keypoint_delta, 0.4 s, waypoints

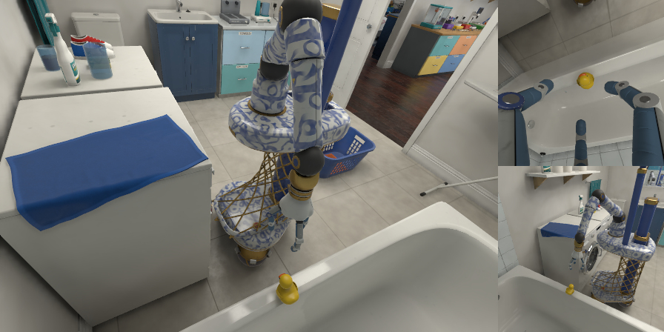R 190 602 404, 3 99 -15, 92 -9 -39, 85, tips 0 -55 147, 42 24 147, -42 24 147. Camera 1388, 8 66 75, 99 -12 0

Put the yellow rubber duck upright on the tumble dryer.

R514603464496498459520496511t500503500i503502500m497502500
